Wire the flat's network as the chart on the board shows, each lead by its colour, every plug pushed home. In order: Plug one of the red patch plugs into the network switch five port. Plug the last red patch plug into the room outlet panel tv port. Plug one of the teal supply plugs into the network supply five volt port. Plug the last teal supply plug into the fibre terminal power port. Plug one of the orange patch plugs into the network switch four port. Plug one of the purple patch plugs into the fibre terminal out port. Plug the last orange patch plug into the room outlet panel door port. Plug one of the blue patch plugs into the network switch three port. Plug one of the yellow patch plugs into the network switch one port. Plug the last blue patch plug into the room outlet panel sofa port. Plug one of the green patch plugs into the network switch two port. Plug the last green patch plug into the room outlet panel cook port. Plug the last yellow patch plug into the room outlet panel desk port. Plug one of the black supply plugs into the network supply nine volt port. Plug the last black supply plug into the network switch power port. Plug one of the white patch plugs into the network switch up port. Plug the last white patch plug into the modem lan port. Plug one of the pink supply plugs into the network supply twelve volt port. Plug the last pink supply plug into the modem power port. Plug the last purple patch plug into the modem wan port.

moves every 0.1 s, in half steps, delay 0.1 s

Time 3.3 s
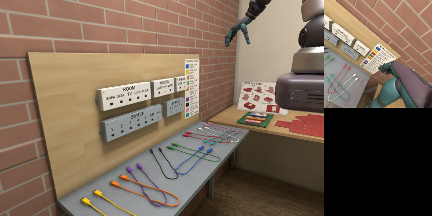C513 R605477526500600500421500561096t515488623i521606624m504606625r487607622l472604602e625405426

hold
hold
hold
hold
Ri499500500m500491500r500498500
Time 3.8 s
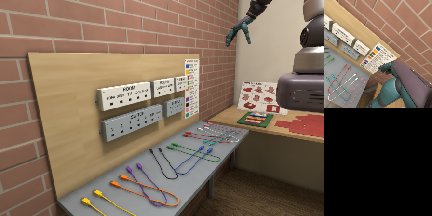C513 R605477525500600500421500561096t515488623i521606624m504606625r487607622l472604602e625405426

Ri497500500m500470494r500475500l501490505
Ri495500500m501448474r501445484l504460505
Ri495500500m502451454r502442458l507438483
Rm502472458r502464448l506450456
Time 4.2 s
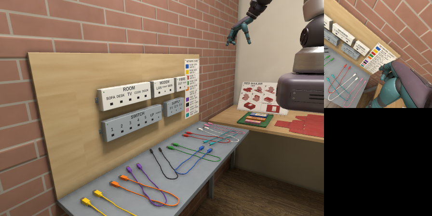C513 R605477525500600500421500561075t515488623i516605624m505552598r488551603l476560605e625405426

Rr501489464l503478457
Rr501499485l500499478
Rl500500494
Rl501500498
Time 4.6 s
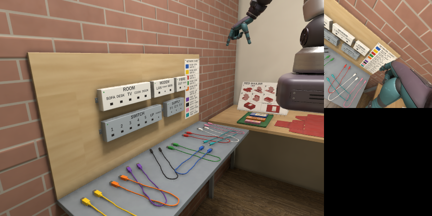C513 R605477525500600500421500561072t515488623i515605624m506544575r490540567l479538563e625405426

Rr500500499l501500498
hold
Rl500500498
hold
hold
hold
hold
Rl500501499
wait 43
R485518499t500510501i500484501
R469542500500504500500t500512501i500483498
